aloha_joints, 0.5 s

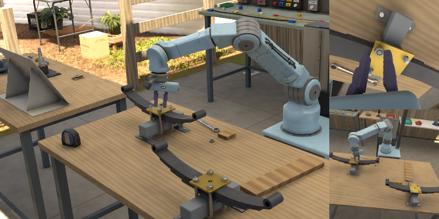R joints 1 44 -54 82 24 82 59, 582 -285 146, 19 4 -98, 58 -81 8, 24. Torso joints 472. Camera 1645 1115 824, -57 -73 -37, -77 64 -7
[0.019, 0.761, -0.934, 1.427, 0.416, 1.423, 1.029, 0.33, 0.472]

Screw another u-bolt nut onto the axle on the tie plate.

[0.126, 0.750, -0.690, 1.286, 0.031, 1.507, 0.368, 0.33, 0.473]
